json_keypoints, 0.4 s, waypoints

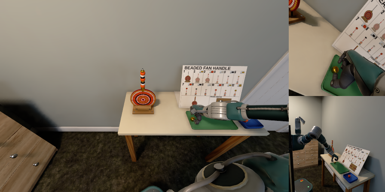R 333 -477 28, 0 2 -100, 90 -43 -1, 22, tips 17 21 106, 17 73 108, 6 44 74, -10 40 66, -22 39 59. Base. Head -25 42. Camera 126 -40 555, 67 -31 -67, -42 -91 0
{"arm": {"points": [332.9, -479.3, 147.6, 313.5, -468.4, 27.8, 351.6, -486.6, 27.4], "thumb": [16.7, 21.1, 106.0], "index": [16.5, 72.6, 107.5], "middle": [6.5, 43.8, 73.8], "ring": [-9.9, 40.1, 66.0], "little": [-21.7, 39.0, 59.1]}, "base": [0.0, 0.0, 0.000], "head": [-0.437, 0.732]}

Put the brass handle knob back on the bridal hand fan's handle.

{"arm": {"points": [331.4, -485.3, 143.4, 312.1, -474.4, 23.6, 350.1, -492.6, 23.3], "thumb": [16.6, 21.2, 105.9], "index": [16.2, 72.0, 107.7], "middle": [6.5, 43.8, 73.9], "ring": [-10.0, 39.4, 65.9], "little": [-21.5, 39.0, 59.2]}, "head": [-0.435, 0.733]}
